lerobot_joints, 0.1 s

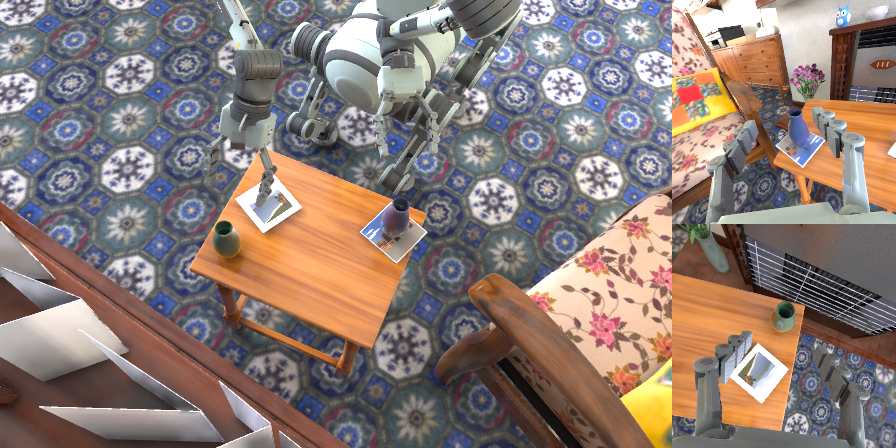R joints 83 18 -91 77 61 -67 54, 724 2 596, 48 9 -87, 19 -98 0, 90. L joints 105 7 -147 131 49 -115 -7, 480 225 626, 75 61 -25, 63 -78 0, 81. Torso joints 119. Camera 1122 404 1565, -41 -19 -89, -55 83 7
{"right_j1.pos": 83.3, "right_j2.pos": 17.6, "right_j3.pos": -90.9, "right_j4.pos": 76.5, "right_j5.pos": 61.0, "right_j6.pos": -66.9, "right_j7.pos": 53.8, "right_grip.pos": 78, "left_j1.pos": 105.4, "left_j2.pos": 7.2, "left_j3.pos": -146.7, "left_j4.pos": 131.2, "left_j5.pos": 48.5, "left_j6.pos": -115.1, "left_j7.pos": -7.5, "left_grip.pos": 70, "t1.pos": 118.5}

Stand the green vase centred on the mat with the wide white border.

{"right_j1.pos": 80.8, "right_j2.pos": 15.1, "right_j3.pos": -91.3, "right_j4.pos": 71.0, "right_j5.pos": 59.1, "right_j6.pos": -62.9, "right_j7.pos": 51.9, "right_grip.pos": 75, "left_j1.pos": 105.4, "left_j2.pos": 7.2, "left_j3.pos": -146.6, "left_j4.pos": 131.3, "left_j5.pos": 48.5, "left_j6.pos": -115.1, "left_j7.pos": -7.4, "left_grip.pos": 70, "t1.pos": 118.5}
